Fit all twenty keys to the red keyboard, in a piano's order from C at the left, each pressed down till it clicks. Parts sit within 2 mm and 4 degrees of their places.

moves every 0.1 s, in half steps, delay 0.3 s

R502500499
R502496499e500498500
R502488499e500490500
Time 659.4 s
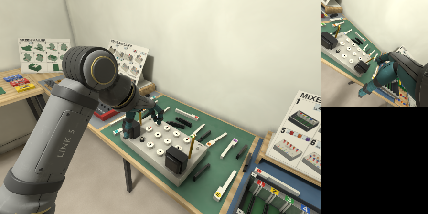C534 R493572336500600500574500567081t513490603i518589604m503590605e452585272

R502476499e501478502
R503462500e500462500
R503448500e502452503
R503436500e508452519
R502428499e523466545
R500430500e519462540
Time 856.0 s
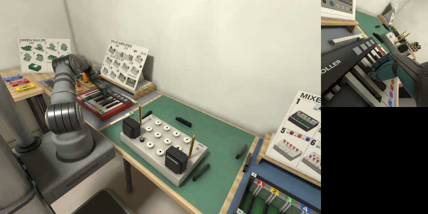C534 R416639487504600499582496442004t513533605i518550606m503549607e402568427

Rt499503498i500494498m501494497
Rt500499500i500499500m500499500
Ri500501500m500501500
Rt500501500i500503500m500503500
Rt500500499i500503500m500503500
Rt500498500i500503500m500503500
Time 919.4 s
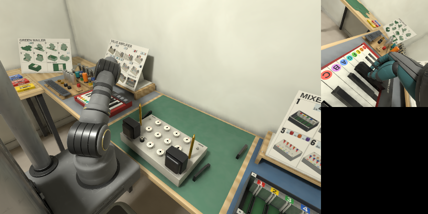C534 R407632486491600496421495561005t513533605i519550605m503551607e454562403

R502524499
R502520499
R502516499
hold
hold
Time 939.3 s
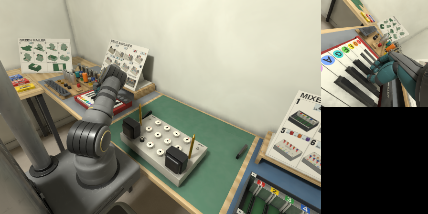C534 R404639493492599509426488566016t512526604i518554605m503555606e458570406

R513482491475494476500t499501500
R513498491476494477500
R510508490486496483500
R508516494
R505520497497500495500t500501500
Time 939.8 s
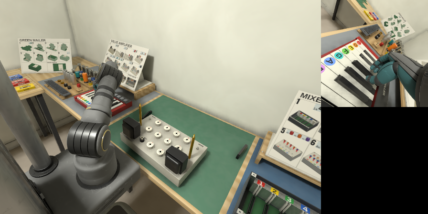C534 R405635493499600502424498565020t513522605i518554605m503555606e453569406

R503520498
R502516499
hold
hold
Ri500502501
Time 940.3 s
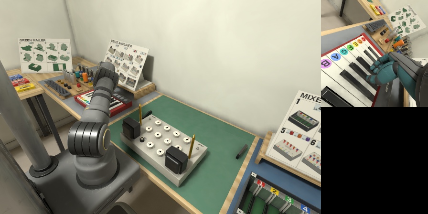C534 R407637491508599494423510563017t513524604i518554605m503554605e450572407

Ri500503501
Rm501502501
Ri500504501
R503506498t500499500i500505502m501504501
R502498499
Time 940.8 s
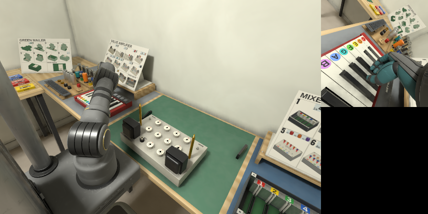C534 R407637492508600494424510564016t513524605i518553605m503553605e450573407

R502486499500500500500i500505501
R502474499i500505501m499502500
R509442496501504502500m499500500
R523400488500510500500i500499500m499499500
R551376475500524503500i500497499m500498500
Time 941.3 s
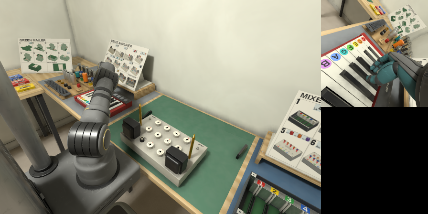C534 R407637491508599494423510564019t513523605i518554606m504556606e450573407

R587380457500540503500
R625408437498556504500
R655446421498568504500
R672474414499576506500
R680492408499580506500
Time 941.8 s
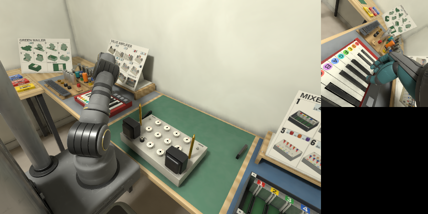C534 R410623490507600493428509568020t513523604i518556606m503556606e454560402

R683500405499582506500
R685502404499584506500
R685502404499584506500
R685500404501584504500
R683500405501582504500
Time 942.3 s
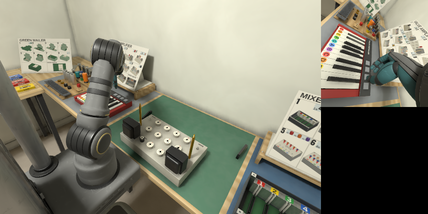C534 R443614474499600492470507595019t512523605i518555605m504555606e463538380

R683500405502582503500
R680500405503582505500
R682500407503582505500
R680500405502582503500
R682500407504582502500
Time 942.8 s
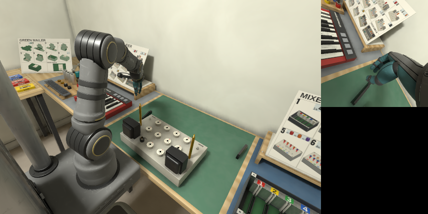C534 R478614456492600496525506597019t512523605i518555605m504555606e461531364

R682500407504584502500
R683500405506584501500
R683500405504584499500
R682500407504582499500
R680500405503582498500
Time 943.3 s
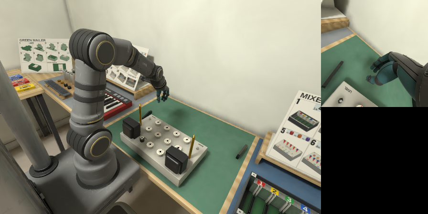C534 R512614439489599505571505570019t512523605i518555605m504555606e462529359

R682502407503582498500
R682502407505584497500
R680500408504584495500
R680500408504584495500
R680500411504582495500
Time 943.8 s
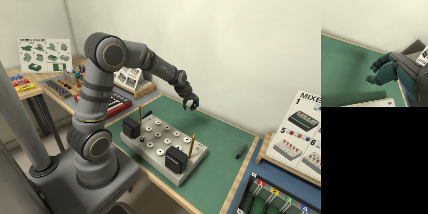C534 R543614423492599513596504528019t512523605i518555605m504555606e469532363

R680500411504582495500
R679502413503582493500
R667516417501576494500
R648542428501568494500
R614580446501552494500
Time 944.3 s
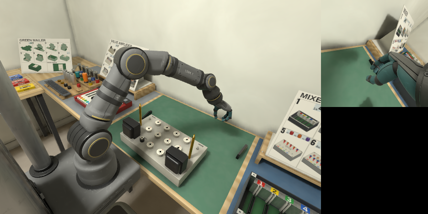C534 R581614403503598518595502468019t512523605i518555605m504555606e484543373

R574620466500536497500
R540628481500520497500
R519608492
R508572497
hold
